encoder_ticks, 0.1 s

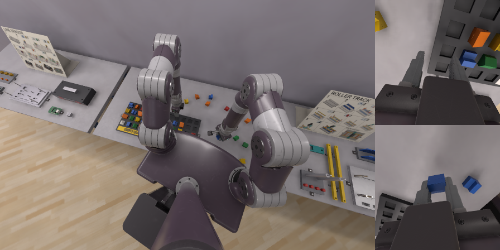R joints -31 40 37 110 4 -7 66, 292 -54 85, 1 -1 -100, -64 -77 0, 29. L joints 19 44 35 106 2 -5 -96, 328 285 72, 0 0 -100, -96 -27 0, 48. Torso joints 885. Base. Camera -8 28 884, 32 17 -93, 47 -88 0
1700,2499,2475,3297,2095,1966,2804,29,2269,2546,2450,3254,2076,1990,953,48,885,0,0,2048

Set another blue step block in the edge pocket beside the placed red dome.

1610,2502,2472,3240,2113,2018,2983,17,2265,2566,2421,3227,1997,2021,1047,48,885,0,0,2048
